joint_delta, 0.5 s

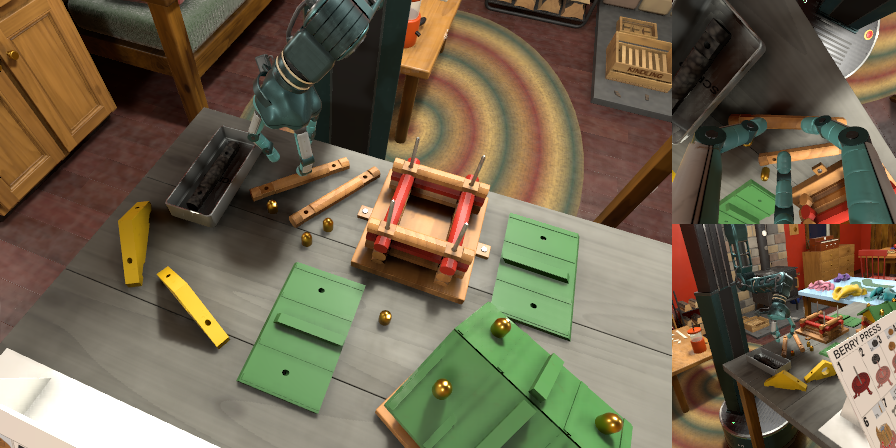R joints 21 -6 107 -38 -91 -107, 313 -159 68, 0 1 -100, 15 99 1, 47, tips 0 -32 153, 27 16 153, -28 16 153. Torso joints 790. Base. Camera 818 -150 590, -56 8 -82, 10 99 2

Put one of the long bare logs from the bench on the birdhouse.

R505506477490514516501t500501500i501501500m500500500 B500500500
